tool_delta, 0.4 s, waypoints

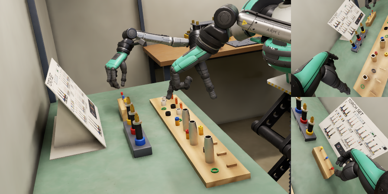R -164 417 1426, 0 100 -1, -74 0 -67, 15, tips 15 32 125, 23 62 125, 6 62 125, -10 40 66, -22 39 60. L 79 300 852, 1 100 0, 95 0 -32, 72, tips 15 12 123, 16 -105 124, 6 -44 75, -10 -40 68, -22 -39 63. Base. Camera 519, -4 32 95, 99 12 0

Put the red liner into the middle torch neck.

R503500509500500500495t500504499i500500500m500500500r500501499l501500499 L500500500500500500499t500500500i500500500m500500499r500500498l500501498 B500500500
